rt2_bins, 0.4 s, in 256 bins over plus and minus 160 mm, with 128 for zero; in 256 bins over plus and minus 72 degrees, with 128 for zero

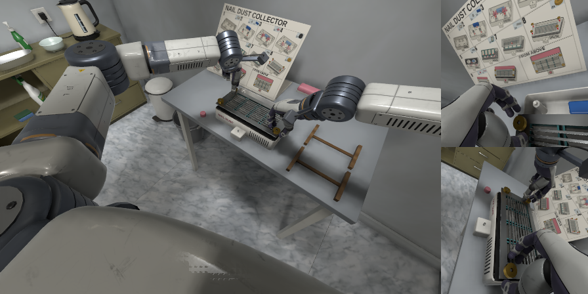R 535 1 98, 1 1 -100, 67 74 2, 35, tips 15 22 124, 24 72 126, 6 72 125, -10 40 66, -21 39 59. L 693 209 99, 3 -1 -100, -97 -23 -2, 34, tips 15 -22 124, 23 -71 125, 6 -71 125, -10 -40 66, -21 -39 59. Base. Head 23 54. Camera 117 28 519, 54 23 -81, 39 -92 0

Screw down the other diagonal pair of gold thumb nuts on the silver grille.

0 128 129 127 127 128 179 163 128 128 128 128 128 128 128 128 128 128 128 128 128 128 128 127 127 127 128 128 179 165 128 128 128 128 128 128 128 128 128 128 128 128 128 128 128 128 128 128 128 128
